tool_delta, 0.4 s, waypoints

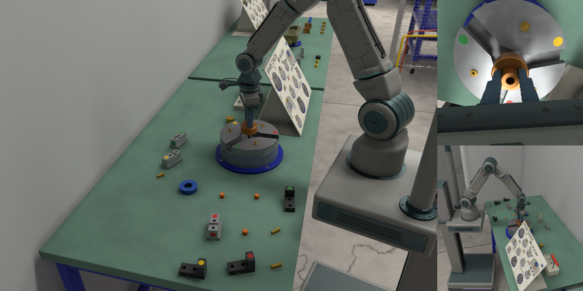R 80 697 1212, 0 100 1, -13 -1 99, 26. Base. Camera 1679, -2 55 84, 100 4 0

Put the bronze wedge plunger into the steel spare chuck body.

R500500533500500500474
